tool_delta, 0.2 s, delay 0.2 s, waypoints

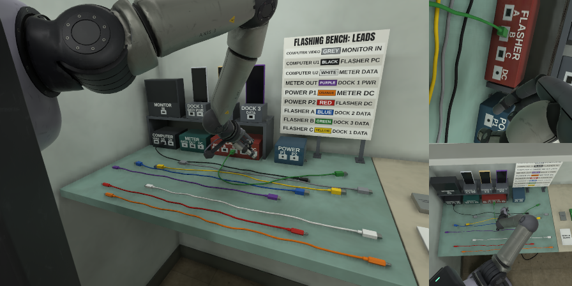R 109 289 717, 69 72 -1, 2 0 100, 13, tips 13 22 104, 12 58 105, 6 36 62, -8 34 55. Base. Camera 362, -2 33 95, 100 5 0

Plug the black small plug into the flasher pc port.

R500500499500500500501t500500500i500500500m500500500r500500500 B501499485
